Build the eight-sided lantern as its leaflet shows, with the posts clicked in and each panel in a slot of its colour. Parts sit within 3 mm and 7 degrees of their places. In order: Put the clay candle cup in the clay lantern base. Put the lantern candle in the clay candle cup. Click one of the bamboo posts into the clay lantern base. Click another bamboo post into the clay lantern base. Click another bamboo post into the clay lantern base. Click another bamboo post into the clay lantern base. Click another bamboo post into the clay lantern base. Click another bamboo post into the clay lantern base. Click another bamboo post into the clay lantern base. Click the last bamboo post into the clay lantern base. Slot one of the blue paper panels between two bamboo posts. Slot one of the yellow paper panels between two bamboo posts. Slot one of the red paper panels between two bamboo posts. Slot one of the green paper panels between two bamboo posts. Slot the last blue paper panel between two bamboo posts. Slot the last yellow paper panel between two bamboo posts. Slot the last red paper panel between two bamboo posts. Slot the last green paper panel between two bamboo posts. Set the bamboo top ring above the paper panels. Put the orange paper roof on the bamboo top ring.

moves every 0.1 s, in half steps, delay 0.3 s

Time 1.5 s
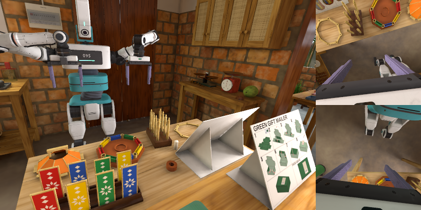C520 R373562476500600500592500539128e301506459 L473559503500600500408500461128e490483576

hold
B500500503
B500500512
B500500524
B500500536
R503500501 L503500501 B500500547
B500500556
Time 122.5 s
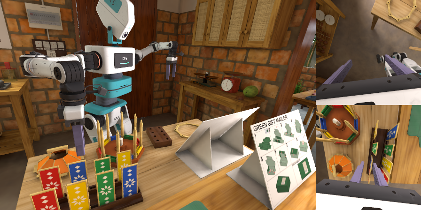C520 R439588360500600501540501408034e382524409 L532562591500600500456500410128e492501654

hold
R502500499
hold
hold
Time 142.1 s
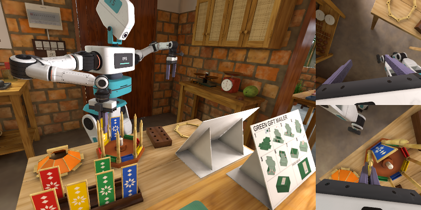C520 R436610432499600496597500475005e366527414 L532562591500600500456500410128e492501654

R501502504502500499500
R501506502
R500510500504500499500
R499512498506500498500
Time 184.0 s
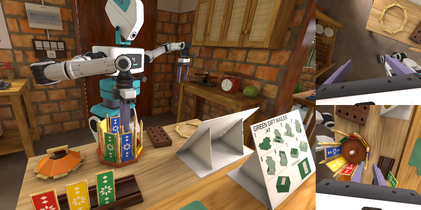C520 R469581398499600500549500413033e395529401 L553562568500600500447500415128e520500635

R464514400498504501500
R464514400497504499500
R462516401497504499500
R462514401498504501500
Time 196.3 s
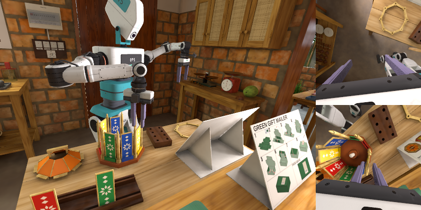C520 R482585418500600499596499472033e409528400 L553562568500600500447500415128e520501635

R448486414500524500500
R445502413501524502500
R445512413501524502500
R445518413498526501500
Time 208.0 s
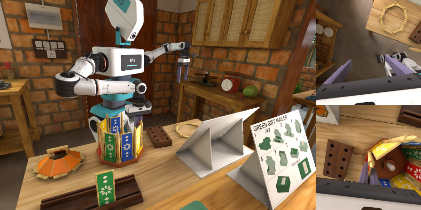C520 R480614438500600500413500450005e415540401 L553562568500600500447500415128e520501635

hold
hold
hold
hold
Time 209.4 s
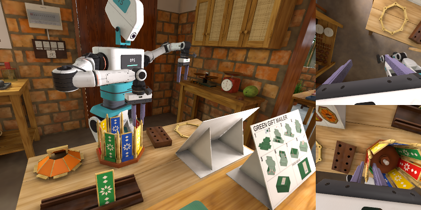C520 R480593438500600500413500450033e415532400 L553562568500600500447500415128e520501635

R488440441500474500500
R487464429501466502500
R488486422501464502500e468492500
R488502422500464500500e466494501
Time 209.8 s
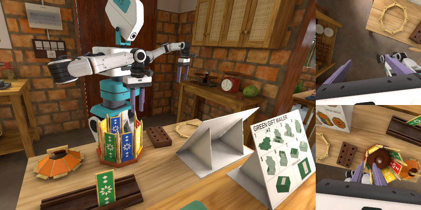C520 R479574429500600500421500438033e412526400 L553562568500600500447500415128e520501635

R487514422499464498500
R486518420497464499500
R486520420498462501500
R486518420498462501500
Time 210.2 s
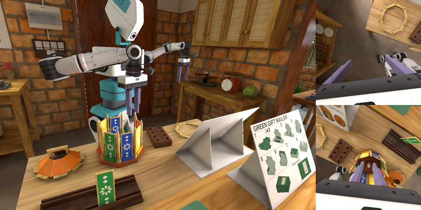C520 R476574409500600501444501417033e404525400 L553562568500600500447500415128e520501635

R486518420500464500500
R487520422500464500500
R488520422497462499500
R488520420497462499500
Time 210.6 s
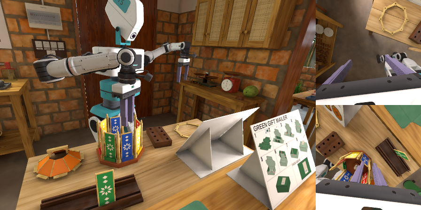C520 R473578394499600501467501406033e400527400 L553562568500600500447500415128e520501635

R486520420498464501500
R487518422498464501500
R487518422499462498500
R488520422499462498500
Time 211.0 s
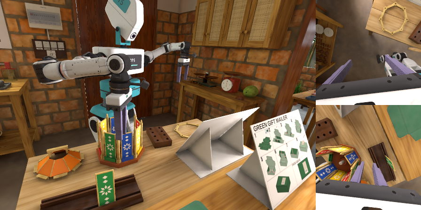C520 R470583376499600501494501400033e401528400 L553562568500600500447500415128e520501635

R488520422498464501500
R488518426498464501500
R492512437497470499500
R494510451497478499500
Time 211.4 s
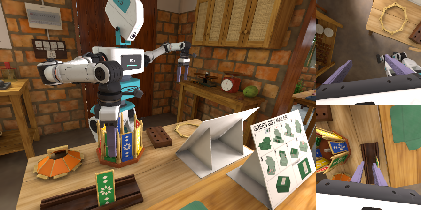C520 R467587358499600501523501403033e406529400 L553562568500600500447500415128e520501635

R496506470497486499500
R499502484498492501500
R499500492498496501500
hold
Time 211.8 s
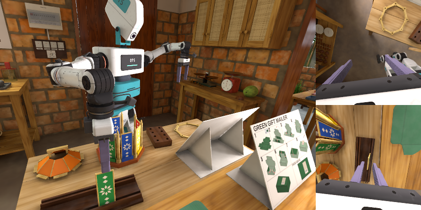C520 R465590347500600501540501408033e412529400 L553562568500600500447500415128e520501635

hold
hold
hold
R502516499
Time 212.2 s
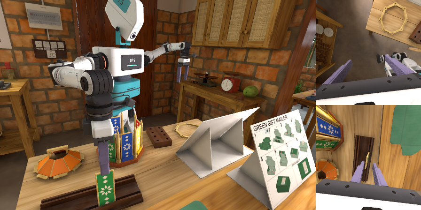C520 R465589346500600500541500409033e413529400 L553562568500600500447500415128e520501635

R502536499
R500552500
R499560498
R500564500
R500564500
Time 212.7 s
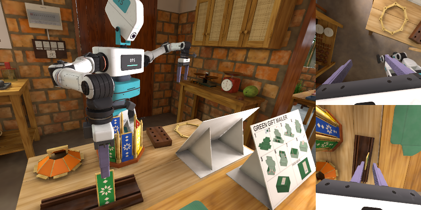C520 R466595346500600500541500409033e413531400 L553562568500600500447500415128e520501635

R500560500
R500554500
R500540500
R500526500
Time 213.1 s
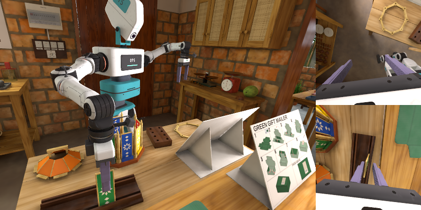C520 R465611346500600500541500409033e414537401 L553562568500600500447500415128e520501635

hold
R500502500
R500500500500500500468
hold
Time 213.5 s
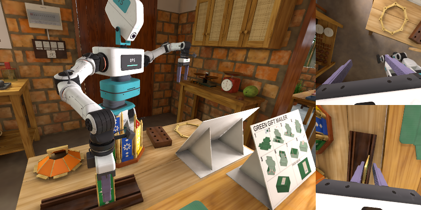C520 R465617346500600500541500409033e415539401 L553562568500600500447500415128e520501635

hold
hold
hold
hold
hold
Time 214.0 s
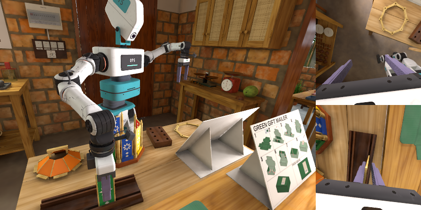C520 R465617346500600500541500409005e416539401 L553562568500600500447500415128e520501635

hold
R500478500
R500452500
R499426503
R501408508500502500500
R501402521500504500500
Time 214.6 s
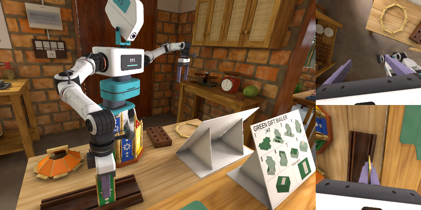C520 R466614346500600500541500409005e414537401 L553562568500600500447500415128e520501635

R501402535500506500500
R499408549501510502500e468466498
R500416563503512501500e468470500
R500428576503514501500e467480503
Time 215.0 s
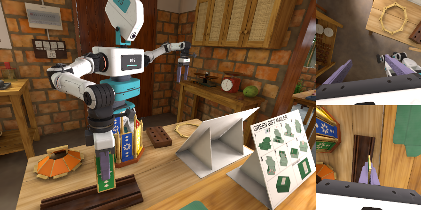C520 R466591351500600499539499408005e408530400 L553562568500600500447500415128e520501635

R501440586502516499500
R502452594502518499500
R502462601504520501500
R503472602504520501500
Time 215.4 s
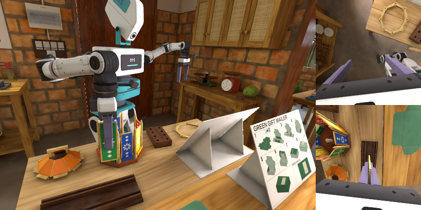C520 R466574367500600498529498404005e400525400 L553562568500600500447500415128e520501635

R502478605503520501500
R500486608503520501500
R503490609503520501500
R503496609504520501500
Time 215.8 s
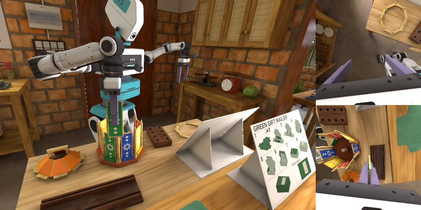C520 R465567389500600498514499401005e395524401 L553562568500600500447500415128e520501635

R503500609504522499500e508492499
R503504611504522499500
R503506611503520501500
R503510609503520501500
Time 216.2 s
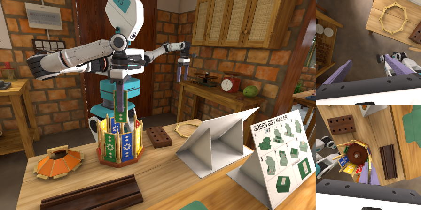C520 R465566413500600499498499400005e396523401 L553562568500600500447500415128e520501635

R504512606504520501500
R502512592504516501500
R502510575502514499500
R503506552502510499500
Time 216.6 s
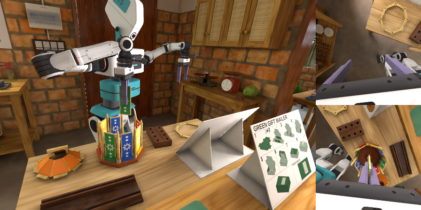C520 R466567436499600499482499402005e404522400 L553562568500600500447500415128e520501635

R502504531503506501500e519494500
R501502516e509490501
R500502506e499498498
hold
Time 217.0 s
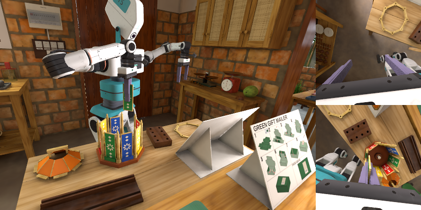C520 R466569448499600499474499403005e412521400 L553562568500600500447500415128e520501635

hold
hold
hold
R500518500
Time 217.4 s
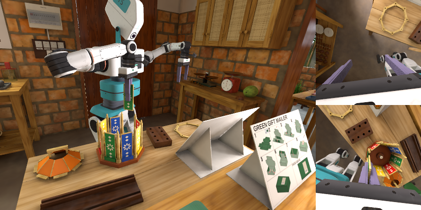C520 R466569449499600500474500403005e412520400 L553562568500600500447500415128e520501635

R500540500
R499562498
R499578498
R500590500
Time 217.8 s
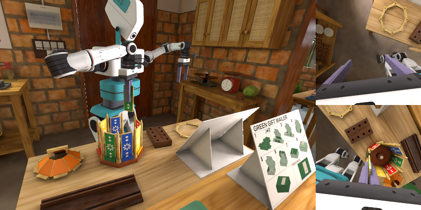C520 R466575449499600500474499403005e412522400 L553562568500600500447500415128e520501635

R500592500502500499500
R500588500501500504500
R500580500502500506500
R500564500501500504500e505520503
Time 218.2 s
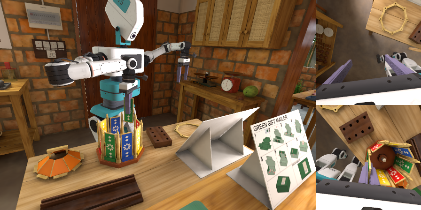C520 R466595449498600501474500403005e410531400 L553562568500600500447500415128e520501635

R500544500
R500526500500500500500
R500514500
R500508500
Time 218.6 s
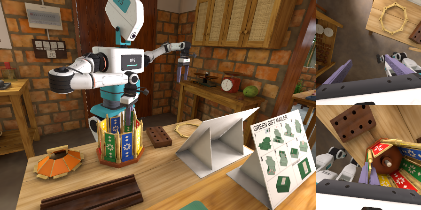C520 R466607449495600501474500403005e411536400 L553562568500600500447500415128e520501635

R500508500
hold
R502502499
R504500499499500498500
